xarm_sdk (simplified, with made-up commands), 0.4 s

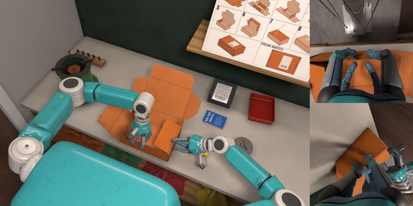R 407 -120 927, 0 80 -60, 1 60 80, 0, tips 0 22 111, 17 0 131, 0 28 132, -19 0 131. L 351 42 934, -26 1 -97, -64 75 18, 34, tips 0 25 123, 24 0 123, 0 -23 123, -23 0 123. Base. Camera -138 -227 1945, 56 23 -80, 39 -92 1
right.set_servo_cartesian([407.0, -119.9, 926.5, 126.8, -0.6, 179.6])
right.set_gripper_position(0)
right.move_thumb(0.0, 21.7, 110.8)
right.move_index(17.4, 0.0, 130.7)
right.move_middle(0.0, 28.4, 132.0)
right.move_ring(-18.7, 0.0, 131.0)
left.set_servo_cartesian([351.3, 41.8, 933.7, 169.4, -11.0, -137.7])
left.set_gripper_position(232)
left.move_thumb(0.0, 24.7, 122.7)
left.move_index(23.6, 0.0, 122.7)
left.move_middle(0.0, -23.1, 123.1)
left.move_ring(-23.0, 0.0, 122.8)
base.move(0.0, 0.0, 0.0)

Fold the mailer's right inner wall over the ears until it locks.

right.set_servo_cartesian([405.9, -121.1, 917.2, 128.1, -1.1, 179.5])
right.move_thumb(0.0, 23.1, 109.5)
right.move_index(17.3, 0.0, 130.7)
right.move_middle(0.0, -1.6, 122.7)
right.move_ring(-18.6, 0.0, 131.0)
left.set_servo_cartesian([387.9, 61.7, 967.6, 170.6, -10.0, -137.2])
left.set_gripper_position(280)
left.move_thumb(0.0, 27.5, 123.4)
left.move_index(27.3, 0.0, 122.6)
left.move_middle(0.0, -27.6, 123.2)
left.move_ring(-27.7, 0.0, 122.9)
base.move(0.2, 0.0, 0.0)
